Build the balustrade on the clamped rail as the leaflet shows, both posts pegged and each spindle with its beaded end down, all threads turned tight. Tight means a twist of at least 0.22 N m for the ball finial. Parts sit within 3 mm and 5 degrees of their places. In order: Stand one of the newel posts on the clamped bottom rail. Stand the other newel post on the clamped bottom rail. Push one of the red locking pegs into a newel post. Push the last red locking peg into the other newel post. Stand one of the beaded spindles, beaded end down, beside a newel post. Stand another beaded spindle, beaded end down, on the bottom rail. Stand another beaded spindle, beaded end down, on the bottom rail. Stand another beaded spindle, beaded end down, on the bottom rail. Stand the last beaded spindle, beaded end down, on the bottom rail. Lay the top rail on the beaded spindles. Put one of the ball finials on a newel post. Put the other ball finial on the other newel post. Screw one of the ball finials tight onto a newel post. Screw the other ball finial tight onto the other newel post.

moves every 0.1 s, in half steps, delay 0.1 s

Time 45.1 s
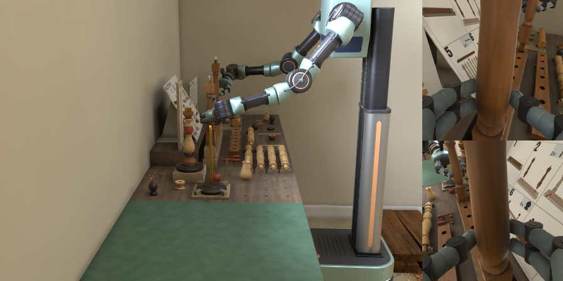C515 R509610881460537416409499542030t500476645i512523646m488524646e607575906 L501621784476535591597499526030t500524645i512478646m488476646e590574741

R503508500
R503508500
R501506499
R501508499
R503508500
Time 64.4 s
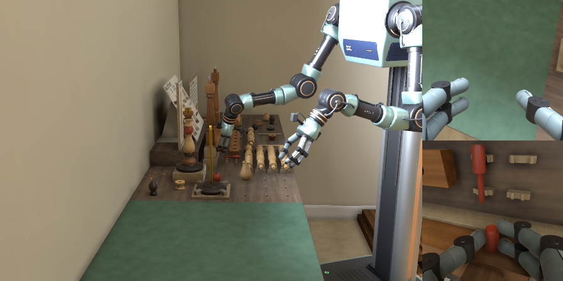C515 R512654785476591534496534406012t500484645i512513647m488513646e602585782 L562620630438577484475500597051t500535645i512466647m488466647e674594657

Rt500494500i500508500m500507500
Rm500508501
Rt500497501m500509501
Ri500502500m500507501
hold
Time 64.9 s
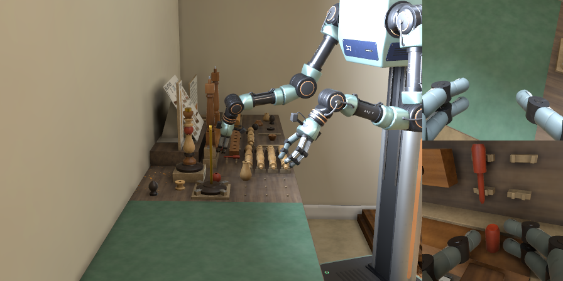C515 R512655785476591534496534406025t500478645i512521647m488520646e602585782 L562620630438577484475500597051t500535645i512466647m488466647e674594657

hold
hold
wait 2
R503494497m500500501
R509488495
R519482494m500499500
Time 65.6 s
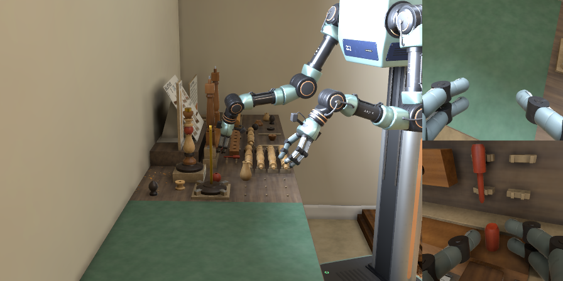C515 R512654785476591534496534406027t500478646i512521647m488524647e602585782 L562620630438577484475500597051t500535645i512466647m488466647e674594657

R533478492497502500500m500498500
R547484495493502501500t500501500i500499500m500497499
R564500504490504501500
R567518517489506499500
R562530530486506499500m500499500
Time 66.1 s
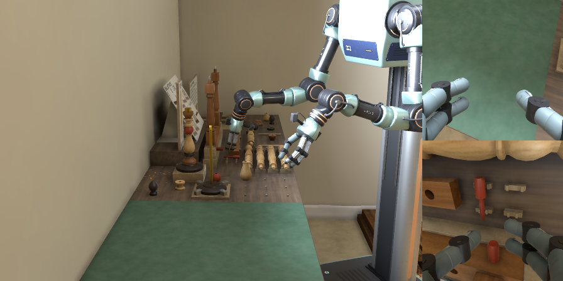C515 R524652784476593529494529404025t500479646i512521647m488521647e613590785 L562620630438577484475500597051t500535645i512466647m488466647e674594657

R548530532486506499500
R531522525
R515510513496502498500
R508504506
hold
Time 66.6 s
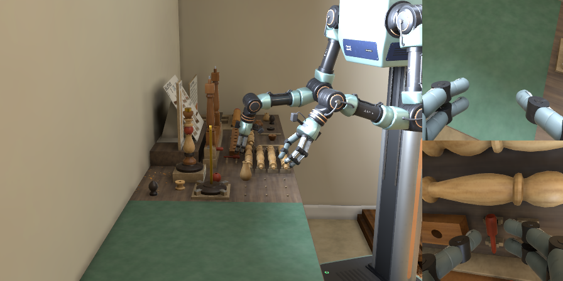C515 R533658789478595522491521403024t500479646i512520647m488520647e623592795 L562620630438577484475500597051t500535645i512466647m488466647e674594657

hold
hold
R500504503
R498510504
R497516506501498501500
R495522507
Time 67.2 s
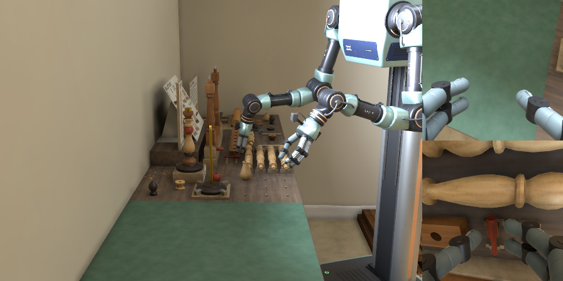C515 R533659790478595522491521403024t500479646i512520647m488520647e622592795 L562620630438577484475500597051t500535645i512466647m488466647e674594657

R495524507499498501500
R495524507t500504500i500495500m500496500
R498518504t500505500m500495500
R500510503t500505500i500494500m500495500
Rt500505500i500494500m500495500
